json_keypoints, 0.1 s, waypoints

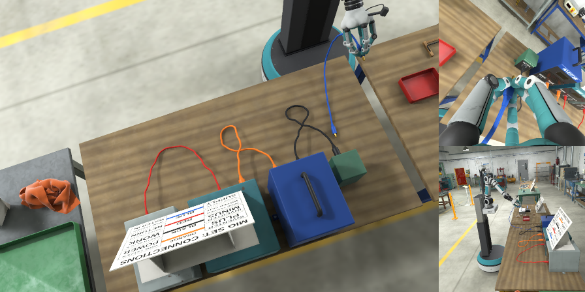R 576 -174 359, 77 0 -64, -20 -95 -24, 12, tips 0 -11 146, 9 -2 145, 6 10 146, -10 16 146, -18 -6 145. Base. Camera 1150 -767 1490, -34 1 -94, 30 95 -10
{"arm": {"points": [484.0, -174.3, 435.5, 579.6, -159.0, 362.9, 573.4, -189.1, 355.2], "thumb": [0.0, -11.2, 145.9], "index": [8.8, -2.2, 144.7], "middle": [6.2, 10.0, 145.8], "ring": [-9.7, 15.9, 146.2], "little": [-18.2, -6.2, 145.0]}, "base": [0.0, 0.0, 0.000]}

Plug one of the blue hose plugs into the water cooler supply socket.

{"arm": {"points": [484.7, -176.0, 435.4, 579.0, -166.1, 361.1, 575.0, -185.1, 356.3], "thumb": [0.0, 2.6, 137.2], "index": [-4.2, 4.8, 135.7], "middle": [-3.0, -7.7, 133.3], "ring": [-2.1, -4.7, 134.0], "little": [-3.2, 6.8, 135.0]}, "base": [0.0, -37.0, 0.000]}
